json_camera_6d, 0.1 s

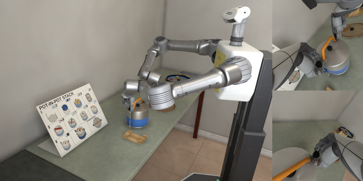R 63 62 1609, -18 91 39, 1 -39 92, 27, tips 15 30 133, 26 74 136, 7 73 135, -11 44 66. L -37 115 1470, 10 89 44, 39 37 -85, 27, tips 15 -29 134, 25 -72 135, 7 -73 135, -11 -44 66. Base. Camera 822, 4 -92 -39
{"right": {"position": [0.063, 0.062, 1.609], "rotation": [-0.984, -0.164, -0.063, 0.006, -0.390, 0.921], "gripper": 0.027, "thumb": [0.015, 0.030, 0.133], "index": [0.026, 0.074, 0.136], "middle": [0.007, 0.073, 0.135], "ring": [-0.011, 0.044, 0.066]}, "left": {"position": [-0.037, 0.115, 1.470], "rotation": [0.918, -0.249, 0.309, 0.385, 0.371, -0.845], "gripper": 0.027, "thumb": [0.015, -0.029, 0.134], "index": [0.025, -0.072, 0.135], "middle": [0.007, -0.073, 0.135], "ring": [-0.011, -0.044, 0.066]}, "base": [0.000, 0.000, 0.000]}

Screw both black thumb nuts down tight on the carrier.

{"right": {"position": [0.061, 0.061, 1.611], "rotation": [-0.949, -0.058, -0.310, -0.265, -0.386, 0.884], "gripper": 0.030, "thumb": [0.014, 0.027, 0.134], "index": [0.026, 0.074, 0.136], "middle": [0.007, 0.071, 0.135], "ring": [-0.011, 0.044, 0.066]}, "left": {"position": [-0.036, 0.117, 1.471], "rotation": [0.812, -0.320, 0.487, 0.578, 0.332, -0.746], "gripper": 0.030, "thumb": [0.015, -0.028, 0.134], "index": [0.025, -0.073, 0.135], "middle": [0.007, -0.074, 0.135], "ring": [-0.011, -0.043, 0.069]}, "base": [0.000, 0.000, 0.000]}
